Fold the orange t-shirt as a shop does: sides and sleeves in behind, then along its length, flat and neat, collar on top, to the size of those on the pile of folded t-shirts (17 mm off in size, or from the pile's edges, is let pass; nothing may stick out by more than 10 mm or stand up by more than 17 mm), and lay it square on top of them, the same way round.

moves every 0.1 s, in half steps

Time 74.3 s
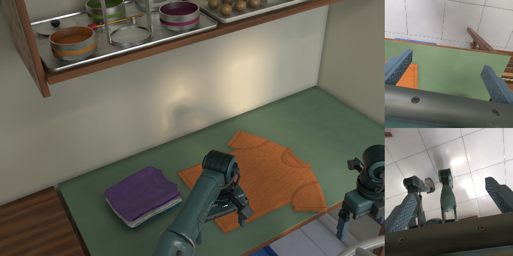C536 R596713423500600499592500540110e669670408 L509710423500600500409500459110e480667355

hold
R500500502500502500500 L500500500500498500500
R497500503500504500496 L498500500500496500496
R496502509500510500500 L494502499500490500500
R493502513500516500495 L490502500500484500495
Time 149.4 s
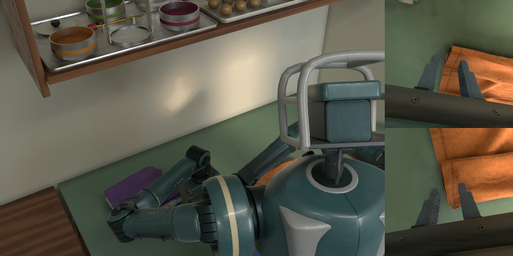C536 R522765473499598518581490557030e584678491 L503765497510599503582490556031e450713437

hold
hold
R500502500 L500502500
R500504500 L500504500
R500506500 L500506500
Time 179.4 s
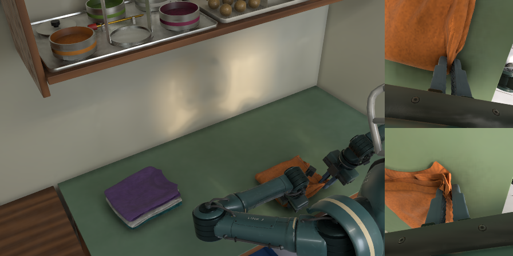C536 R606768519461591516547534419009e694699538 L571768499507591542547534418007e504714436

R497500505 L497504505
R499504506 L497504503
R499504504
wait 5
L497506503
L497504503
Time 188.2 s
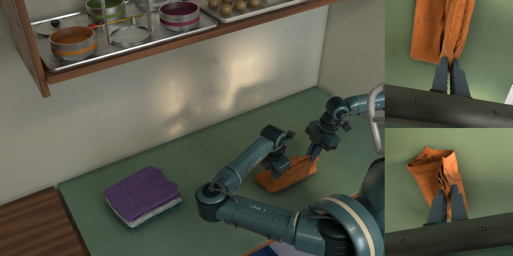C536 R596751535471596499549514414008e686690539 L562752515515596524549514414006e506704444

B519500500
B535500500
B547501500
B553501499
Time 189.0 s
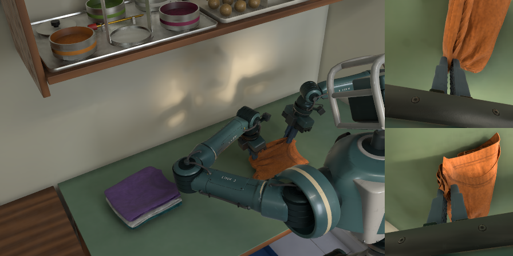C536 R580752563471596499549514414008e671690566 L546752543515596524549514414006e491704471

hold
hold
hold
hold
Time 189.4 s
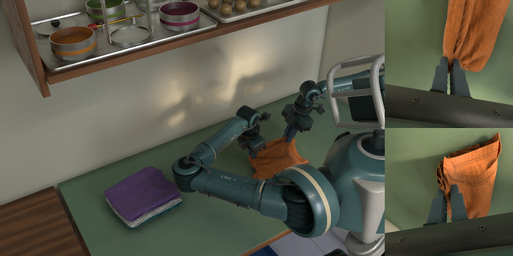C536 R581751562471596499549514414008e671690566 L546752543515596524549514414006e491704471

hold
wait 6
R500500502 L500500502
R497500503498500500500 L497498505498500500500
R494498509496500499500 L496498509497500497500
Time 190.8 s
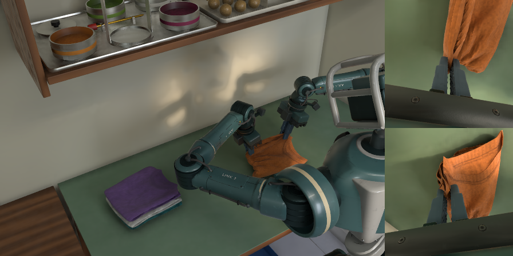C536 R578751567474596494550508414008e667690567 L544751547518596519549508413006e492704474

R485498529491500496500 L485498529491500496500
R485498529491500496500 L485498529491500496500
R483500527491500496500 L485498529491500494500
R485502527491500496500 L485500529491500494500
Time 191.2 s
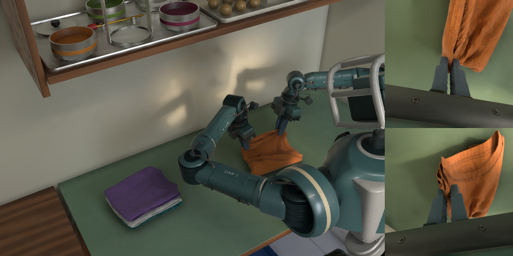C536 R574750573478597487550500413008e661691568 L540751553523597513549500413006e495704479

R485502527491500496500 L485504527491500496500
R485504529491500496500 L485506527491500496500
R485508527491500494500 L485508527491498496500
R485510525491500494500 L485510527491498496500
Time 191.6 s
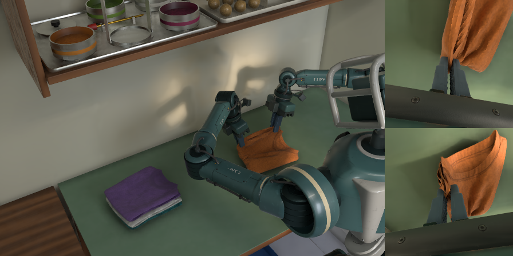C536 R571752579482596481550492414008e654693568 L537752559526596506550492414006e499705484

R488510524491500496500 L488510524493500496500
R491510520493500496500 L491510518495500497490
R492508515 L492508515497500497500
R494506509498500500500 L493504511497500497500
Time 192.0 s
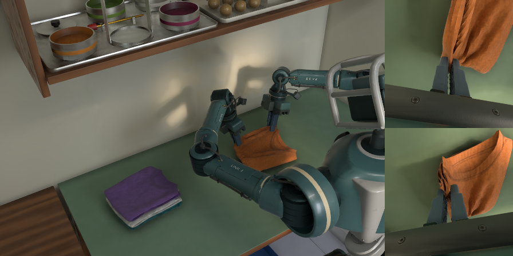C536 R569754583484596476550487414008e647695567 L535754563529596502549487414005e503705488

R497502505498500500500 L496502507
hold
R500500502
hold
hold
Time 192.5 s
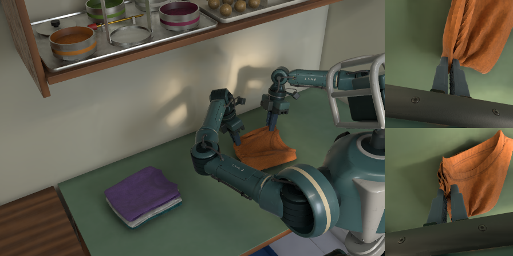C536 R569754583484596476550486414008e646696567 L534754563529596502549487414005e504705489

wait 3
L499500498
hold
L500500498498500500500
hold
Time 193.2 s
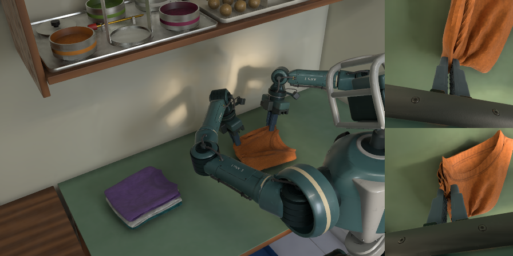C536 R569754583484596476550486414008e646696567 L534754563529596501549486414005e504705489

hold
hold
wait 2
R500502502498500500500 L500500502
L497502503
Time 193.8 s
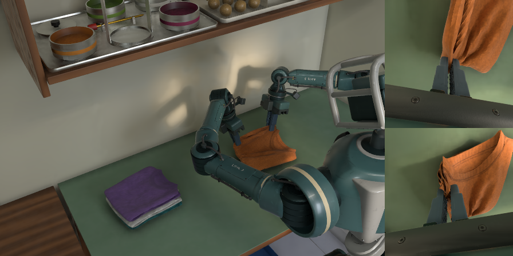C536 R569754583484596475550486414008e646696567 L534754563529596501549486414005e504705489

R497506505 L494508507
R496510507499500498500 L493512511
R493516511497500497500 L492516515
R493518513496502499500 L492516517
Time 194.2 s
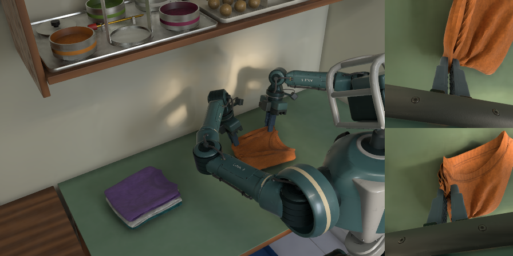C536 R567757585485595474549484415008e643697566 L533757566529596501549486414005e506706491

R492518515496502499500 L489518518
R492518515497500497500 L489518518
R492520515497500497500 L489520518
R494520515497500497500 L489520518498500500500
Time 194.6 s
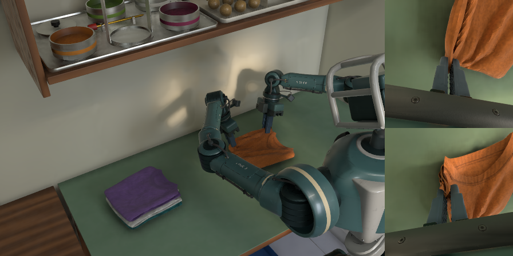C536 R566761588487595471549481415008e637700565 L530761569530596501549485414005e509707494

R494518515496500499500 L489518518
R492518515496500499500 L490518516
R495516511497500497500 L490516514
R496512509 L493512511
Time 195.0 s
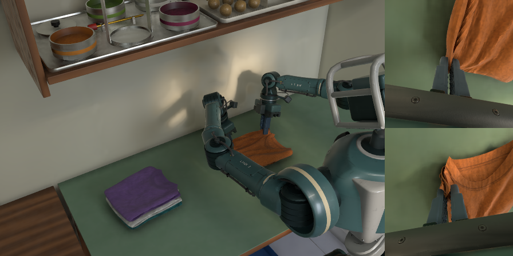C536 R564764591488594469549478415008e631703563 L528764572530595500549484414005e514708497

R496508507 L494508509
R499506504498500500500
R500504502 L497502503
hold
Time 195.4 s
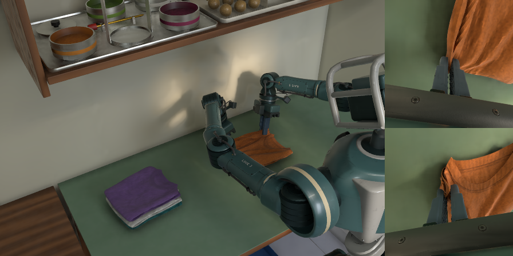C536 R564765592488594468548477416008e627704561 L528765573530595500549485414005e516708499

hold
hold
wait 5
R500500500500500500508 L500500500500498500510
R499500504502500500500 L497500503502498500509
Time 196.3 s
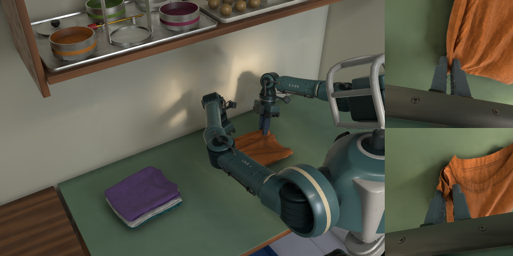C536 R564765592488594468548477416016e627704561 L528765573530595500550485415012e516708499

R497498505506500501510 L497500505502500500513
R496498507506500501500 L496500507504500501500
R496498507506500501506 L498498508503500503507
R496500507 L496498507505500503500
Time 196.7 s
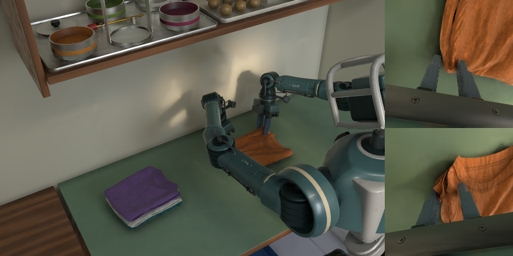C536 R563765593487595472549481415029e628703562 L527765575528596503550488414026e516708499

R496498507503500503500 L496498507
R493498511505500503500 L493500511505500503500
R492498515509500504500 L494498515507500504500
R492498517511500507500 L492498517511500505500
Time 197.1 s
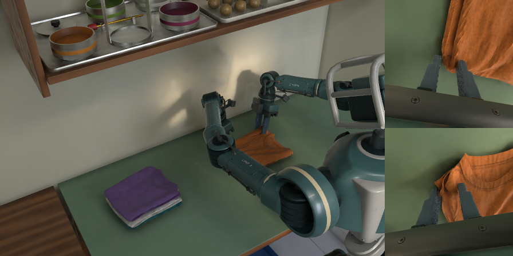C536 R562765596484596476549487414029e628703562 L525765577526596507550493414026e516708499

R491498518511500507500 L491498518513500507500
R489494518513500507500 L491496518513500507500
R490490516513500507500 L490490516513500507500
R493482513511500505500 L491482512511500505500
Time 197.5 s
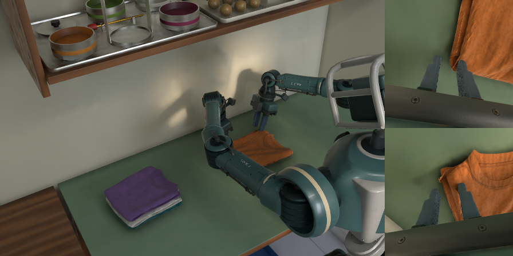C536 R560763599479597484550497413029e631702563 L523763581521597516550504414026e514707498

R496472509509500504500 L496472509509500504503
R500458500 L500458500
R504446493502500500505 L504446491502500500503
R509436482498500500500 L511436480498500500500
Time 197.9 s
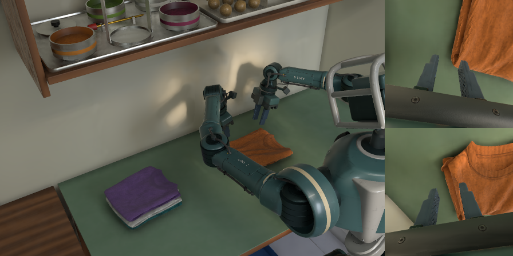C536 R560753599478597488550500413034e634697564 L524754580519596519550507414032e511704496

R513432474496500499504 L513434474496500499500
R517436471496500499500 L515436471495500497500
R515446471495500497500 L515444471495500497504
R512462476495500497500e515472499 L512462476
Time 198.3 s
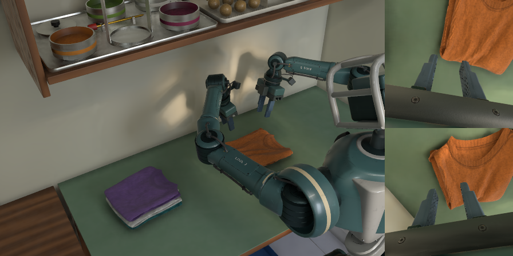C536 R563741593479597485550497413037e640690565 L527741575521597516550504414036e507698493

R508474483497500497500 L508476485496500499500
L504488493
R500498498498500500500 L502496499
hold
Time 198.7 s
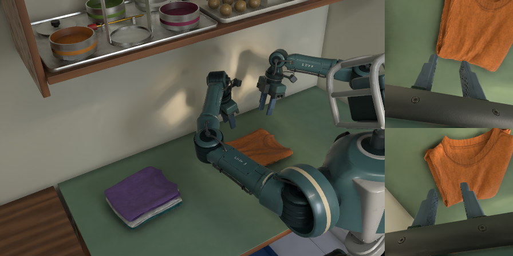C536 R564739592480597483549495413037e641687565 L528739573521597515550502414036e507696492

hold
R500504500 L501504502500500498500
R499510504 L503510505
R498518508501500502500 L506518508502500499500
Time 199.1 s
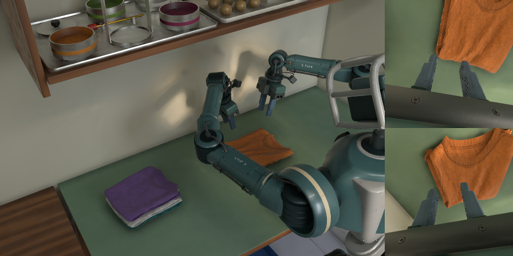C536 R564740592480597483549495413037e641688565 L528740574522596515550502414036e507697492

R496526509503500505500 L507526512504502499500
R495536511504500507500 L511536515505502497500
R493544513506500508500 L512544519507500496500
R494550517506500508500 L511550521509500496500
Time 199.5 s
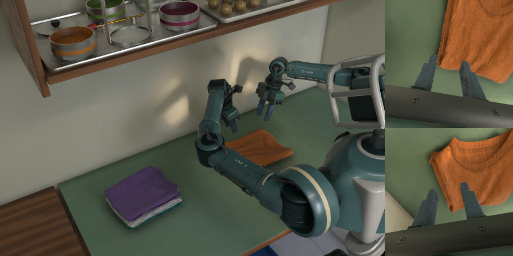C536 R562748594475596487550501413037e642692566 L530748578524595519550505413036e508701493

R493552519506500510500 L513552522509500496500
R494550517506500510500 L513550522507500496500
R494546515506500508500 L513546522507500496500
R495538513507500506500 L510538517507502496500
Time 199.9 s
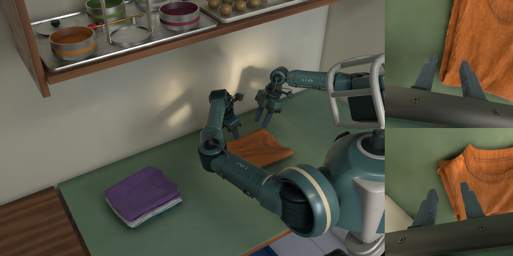C536 R561758598469595491549507413037e643698566 L533758582527593524550508414036e510707494

R495532511505500505500 L509530515507502498500
R496522507 L506520510504500499500
R499512504501500502500 L505512505502500499500
R500504502 L501506502
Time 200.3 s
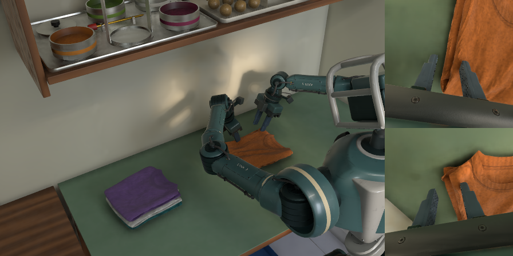C536 R561762599467594492549510414037e643701566 L534762584528592527549510414036e511710495

hold
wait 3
R498502500 L500500500
L500502500
hold
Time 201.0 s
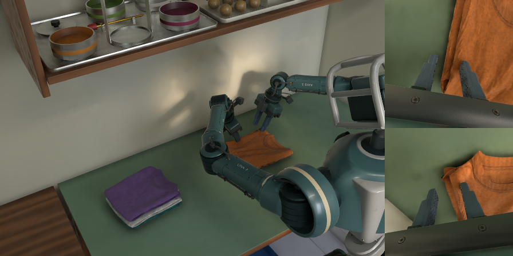C536 R560763599467594492549510414037e643701566 L534763584528592527549510414036e511710495

R500502500
R500504500 L502502500
R498504500
hold
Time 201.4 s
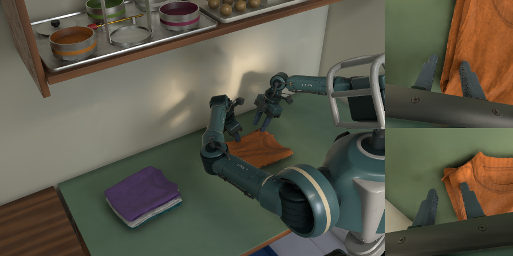C536 R560763599467594492549510414037e643701566 L534763584528592527549510414036e511710495

R498502500 L500502502
R500502500
R500504500 L500504500
L500502500
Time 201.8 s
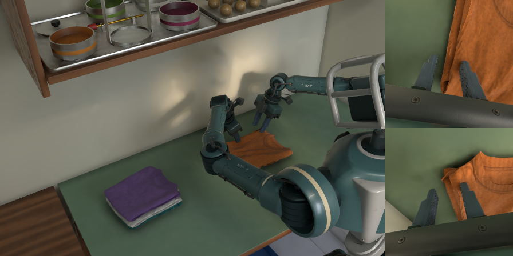C536 R560764599467594492549510414037e643702566 L534763584528592527549510413036e512711495

R500502500 L500502500
R498502500
L502502500
R498502500
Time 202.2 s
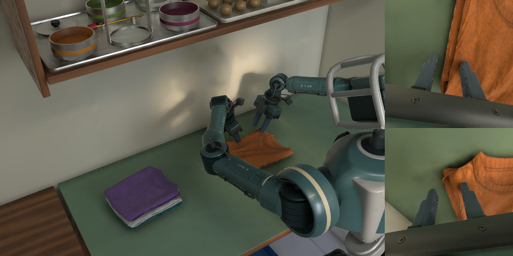C536 R560764599467594492549510414037e642702566 L534764584528592527549510414036e512711495

R500502500 L500504502
R500504500
L500502500
R500502500 L502502500
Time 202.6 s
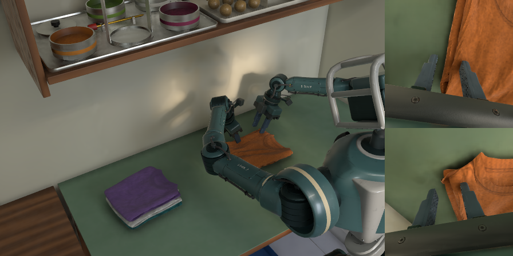C536 R560765599467594492549510414037e642702566 L534764584528592527549510414036e512711495

hold
hold
hold
R498502500 L502502500
R498506500 L502504500
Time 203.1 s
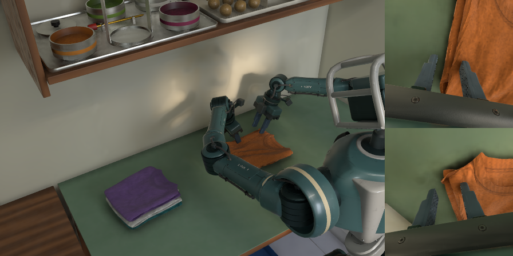C536 R560765599467594492549510414037e642702566 L535765585528592527549510414036e512711495

R496508499 L501506502
R498508500 L501508502
R498506500
L502506500
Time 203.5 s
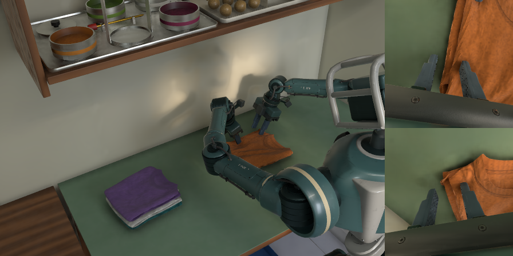C536 R559767599467594492549510414037e642703566 L535766585528592527549510414036e513712496

R498504500
L502504500
R498504500
hold
L500502502
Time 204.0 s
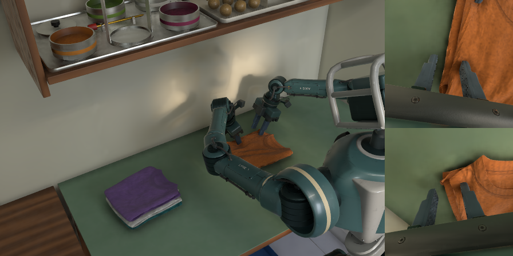C536 R559767599467594492549510414037e641703566 L535767585528592527549510414036e513712496

hold
L502502500
hold
hold
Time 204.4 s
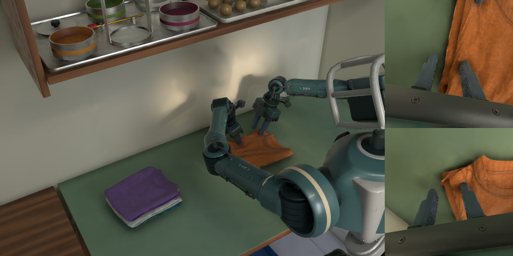C536 R559767599467594492549510414037e641703566 L535767585528592527549510414036e513712496

hold
R500502502
L500502502
R497502503 L497502503
R495502505 L496502507
R494502509 L496500509
